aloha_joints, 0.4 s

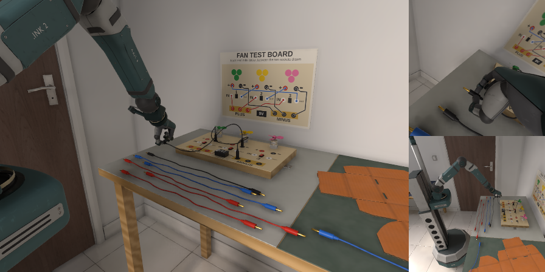R joints 0 47 98 -5 24, 697 30 36, 8 25 -97, 95 -32 0, 0, tips 17 36 106, 20 56 108, 7 45 62. Torso joints 597. Base. Camera -124 -415 364, 90 30 -31, 31 -95 -3
[-0.004, 0.824, 1.710, -0.081, 0.422, 0.00, 0.017, 0.036, 0.106, 0.020, 0.056, 0.108, 0.007, 0.045, 0.062, 0.597, 0.000, 0.000, 0.000]

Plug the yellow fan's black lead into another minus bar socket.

[0.053, 0.685, 1.787, -0.068, 0.250, 0.00, 0.019, 0.049, 0.099, 0.021, 0.044, 0.100, 0.007, 0.045, 0.062, 0.597, 0.000, 0.000, 0.000]
